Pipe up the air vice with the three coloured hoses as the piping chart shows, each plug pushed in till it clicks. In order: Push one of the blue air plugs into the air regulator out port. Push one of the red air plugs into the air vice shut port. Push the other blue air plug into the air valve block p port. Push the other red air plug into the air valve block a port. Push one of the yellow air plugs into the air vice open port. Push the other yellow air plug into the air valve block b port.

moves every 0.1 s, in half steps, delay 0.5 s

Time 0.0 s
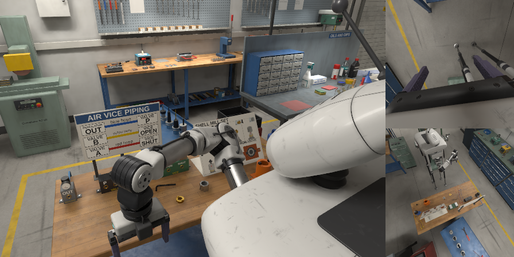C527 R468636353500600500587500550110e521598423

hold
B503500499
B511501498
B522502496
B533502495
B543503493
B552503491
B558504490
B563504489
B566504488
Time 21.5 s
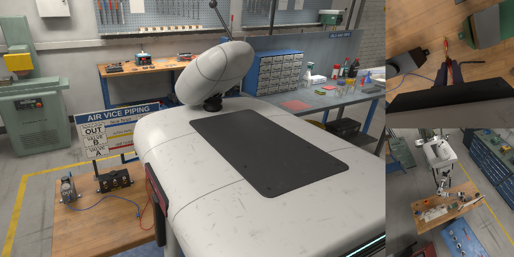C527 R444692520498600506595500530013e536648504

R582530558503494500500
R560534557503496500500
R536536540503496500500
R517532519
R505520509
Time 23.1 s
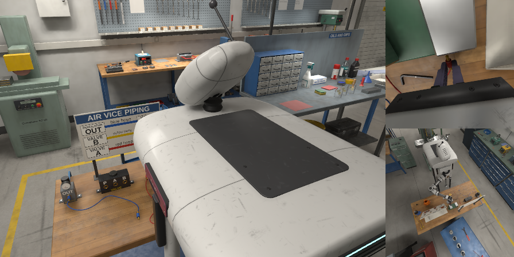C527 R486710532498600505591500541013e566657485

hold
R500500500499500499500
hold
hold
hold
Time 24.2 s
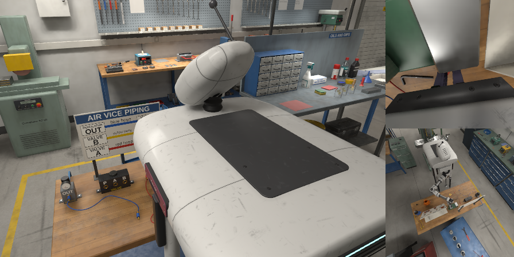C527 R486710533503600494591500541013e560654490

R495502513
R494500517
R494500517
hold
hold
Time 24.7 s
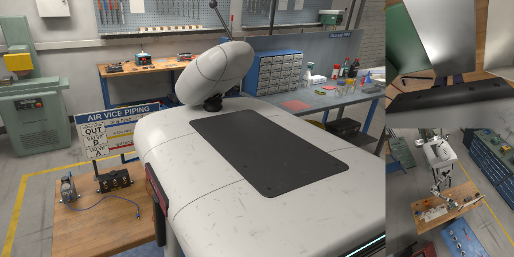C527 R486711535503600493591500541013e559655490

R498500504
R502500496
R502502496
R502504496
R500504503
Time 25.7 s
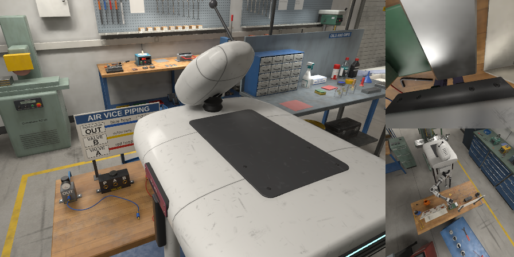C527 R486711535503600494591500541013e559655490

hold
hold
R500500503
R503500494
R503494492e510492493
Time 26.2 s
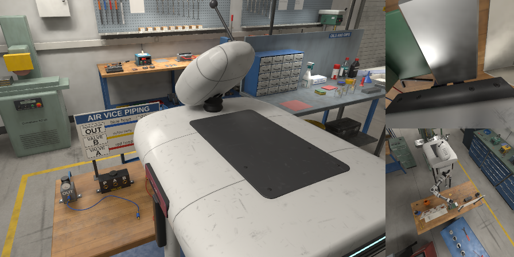C527 R486712536504600492591500541013e558655491

R502490496
R498492504
R495498510
R495500513
R494500517
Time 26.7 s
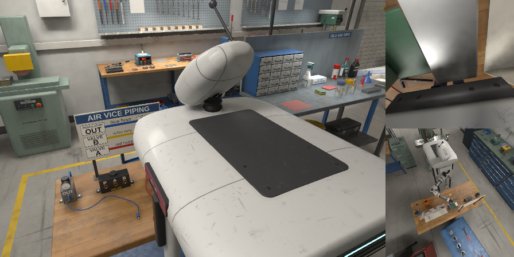C527 R486712535503600494591500541013e560655490

R494498517
hold
hold
R495494513
hold
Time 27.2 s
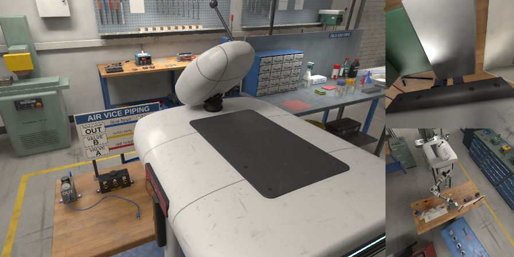C527 R486711536504600492591500541013e558654491

hold
R500496503
R503498494
R503498492
R502496496
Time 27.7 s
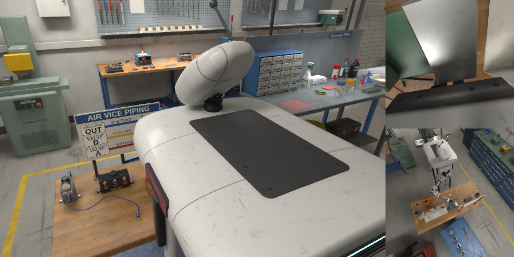C527 R486711536504600492591500541013e558654491

R498496504
R497498508
R495500510
R495500510
R495500513
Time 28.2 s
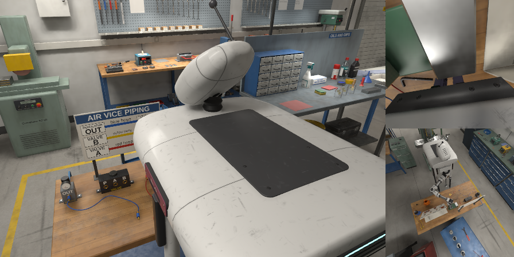C527 R486711535503600494591500541013e560655490

hold
hold
R497498508
hold
hold
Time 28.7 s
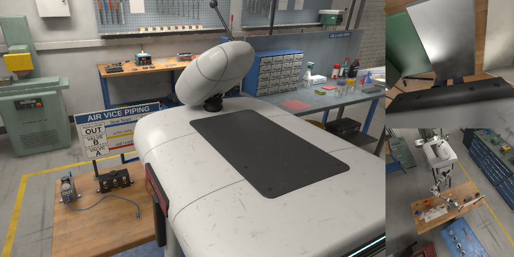C527 R486711536504600492591500541013e558655491

R498498504
R500498500503500500511
R500498500501500501500
R500500500501500501500
hold
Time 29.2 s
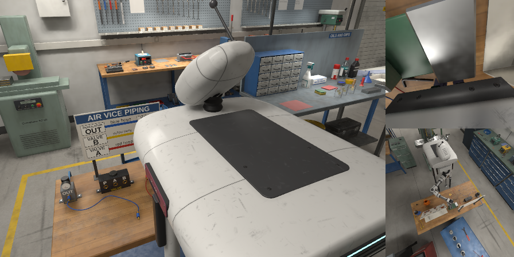C527 R486711537504600492591500541013e558655491

hold
hold
R499502501
hold
R500502503
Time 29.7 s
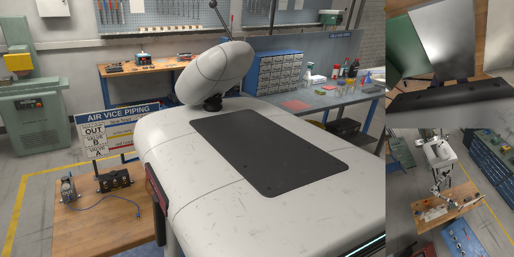C527 R485711537503600494591500541024e559655491

R501502501500500500477
hold
R500500500
hold
hold
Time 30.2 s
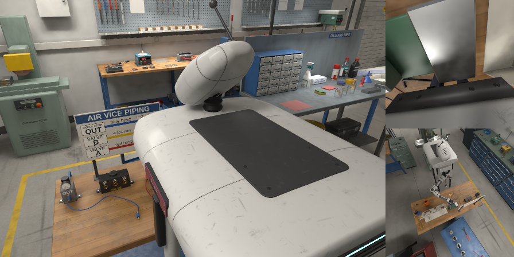C527 R485711537503600494591500541024e558655491

hold
hold
hold
R497496503
R497494506
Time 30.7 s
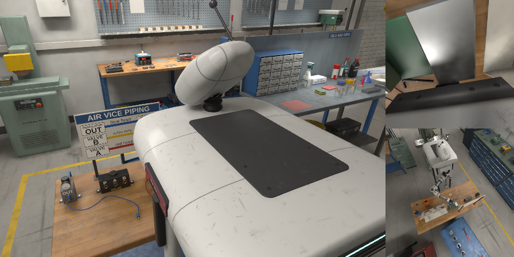C527 R485711537503600494591500541000e558655491

R495494510
R494498511
R495498510
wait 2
R494498514
R492498515
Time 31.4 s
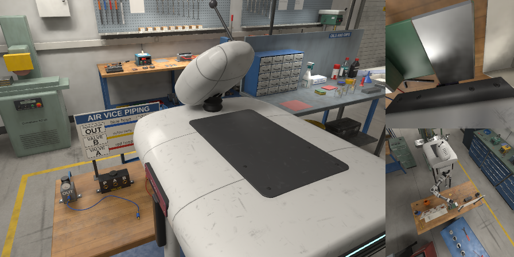C527 R485710538503600493591500541000e557655492

R492498518
hold
hold
R495498507e500488503
R499498499500500500526
R502498496
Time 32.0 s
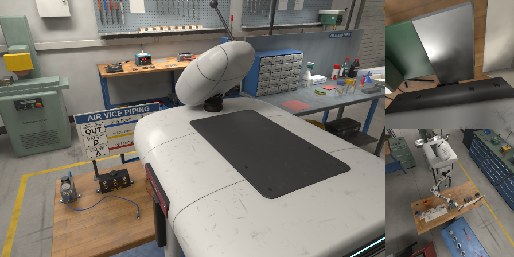C527 R485710538503600494591500541000e557655492

hold
hold
hold
hold
hold
hold
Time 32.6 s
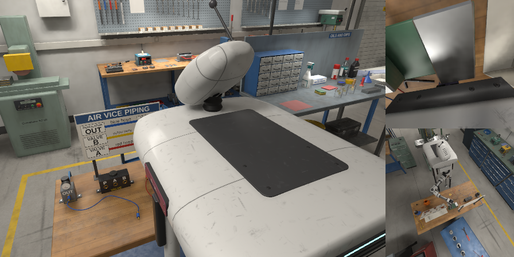C527 R485710538503600494591500541000e558654492

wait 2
R503498489500500500506
R509496481500500500507
R512496484507508502500
R510500493514518504500
R508504500520524504500
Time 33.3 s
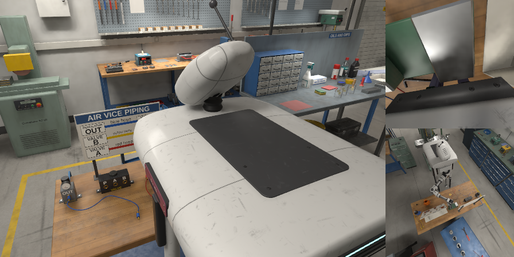C527 R485710538503600494591500541026e558654492

R508506503521526505500
R508506503521526505500
R508506503521524505500
R510504505520524504500e520510477
R510504505520524504500e517506480
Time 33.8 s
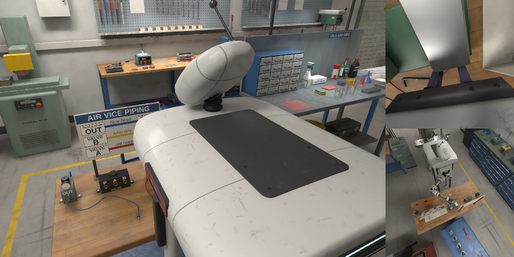C527 R487710535501600500595499533033e564655487

R507504502515518502500
R504502502510512502500
R501502501
hold
hold
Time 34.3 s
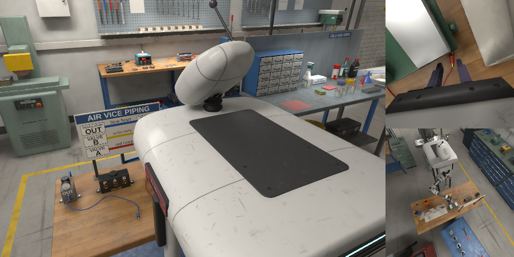C527 R490711536499598520600499509033e569658480

hold
hold
R500512500
R500522500500498500500
R501528499
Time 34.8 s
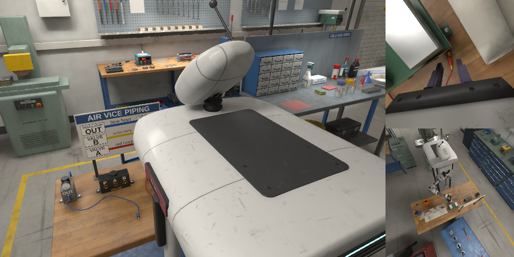C527 R491712536500597526600500502033e570660479

R503526500
R500522500
R500514500
R500506500
R500504500500498500500
hold
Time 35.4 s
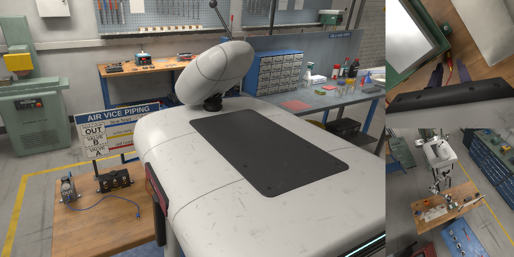C527 R491717536500597526600500503033e570662478

R500504500500500500467
hold
hold
hold
hold
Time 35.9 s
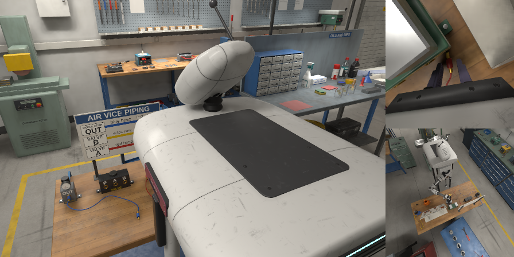C527 R491718536499597526600500503033e570663478

hold
hold
hold
hold
hold
R503478489500496500500
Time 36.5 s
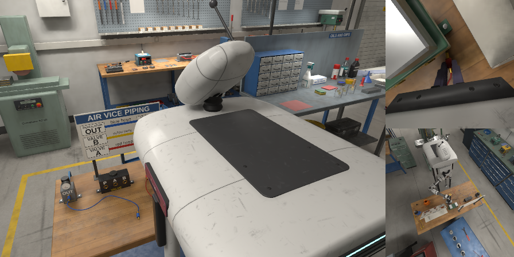C527 R491718536499597526600500503013e570663477

R506450473500492500500e520468490
R504438466500482500500e523460487
R499446463500474500500e519470485
R491466473500470500500
R487486485499468499500
R479498503499470499500
R477502516500474500500
R481516515500482500500
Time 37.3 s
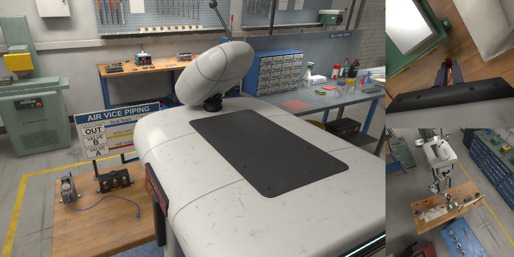C527 R492709530497597526599500513013e574657475

R490526509501490501500
R496520504
hold
hold
hold
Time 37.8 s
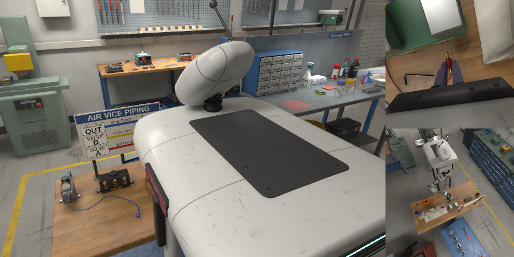C527 R487706530491597524592500538013e573656477

hold
R504502507
R506502516499500499500
R503502519
R498502515
R497502511
R497502511
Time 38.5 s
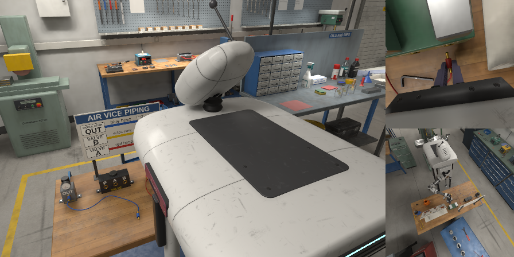C527 R486709530489596524591500540013e573658476

R495500513
R494500514
Re495494507
hold
hold
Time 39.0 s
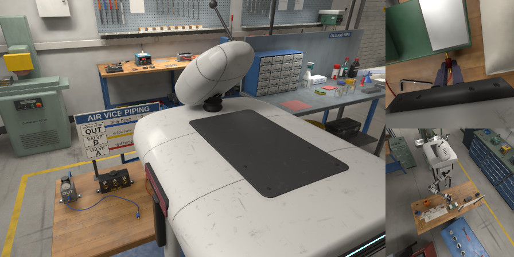C527 R487710534490597523591500540013e571658478

R498500504
hold
hold
R495500510
R492500518
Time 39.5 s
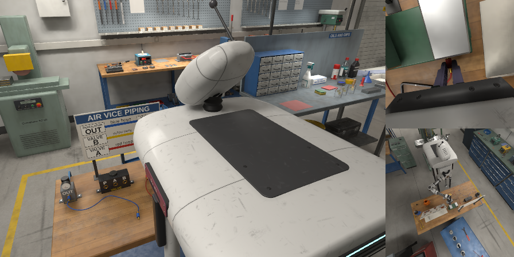C527 R486710536490597523591500540013e570657480

R490502522
R490502525
hold
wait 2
R498500507
R501500499506500503514
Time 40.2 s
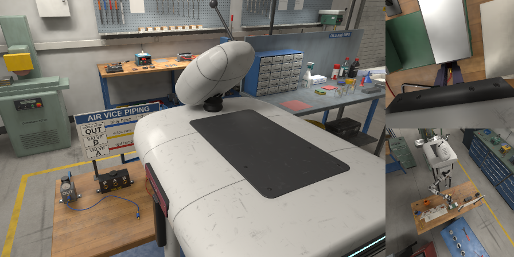C527 R485710538491597522591500540013e569657481

R502500496
hold
hold
hold
hold
hold
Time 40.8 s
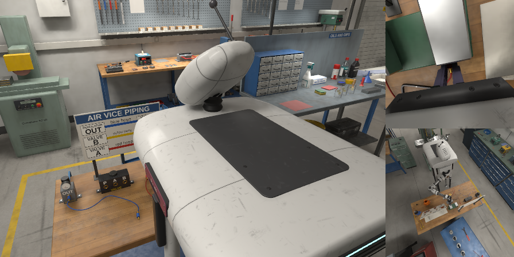C527 R485710538490597523591500541013e569657480

hold
hold
hold
hold
hold
R499472487500494500500
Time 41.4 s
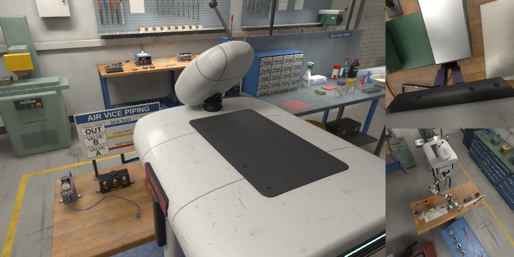C527 R485710537490597523591500541025e570657480

R494448473500484500500e510470496
R484450458499468499500e513468496
R473468446496452498503e509480498
R462488437496440498500e503492500
R457500431497432497500e497494506
R454506431497428497500
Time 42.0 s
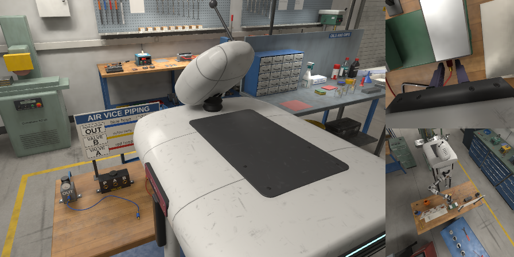C527 R485706535489597523590500543027e571654479

R452506433497428497500
R452508433497428497500
R454508434497430497500
R453506437497430497500e466494534
R453506437500428497503e463490536
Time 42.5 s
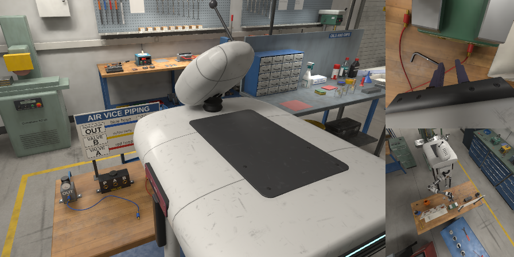C527 R476701519482597513557499582030e571651481

R455506436500428497500
R455506436500428497500
R456506437500428497500
R456506437500430497500
R456504437501430499500
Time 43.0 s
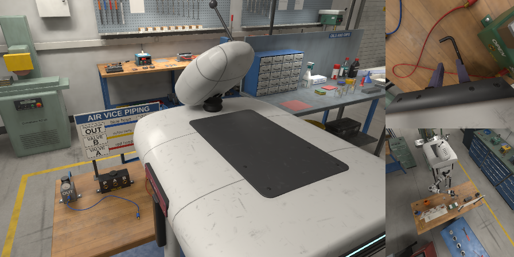C527 R464703502481598499494500600030e563651488

R455504438501428499500e424492542
R455502438503428497500e420486543
R456502440503430497500
R459504440503430500500
R459506443503434500500
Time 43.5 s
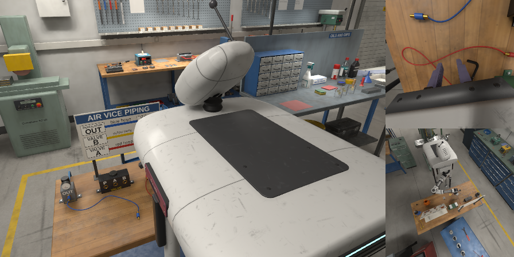C527 R452704485488599488434501575033e547651499

R464514452503444500500
R472522463503456500500
R483530475500472500500
R491532487499484501500e482510501
R496522496
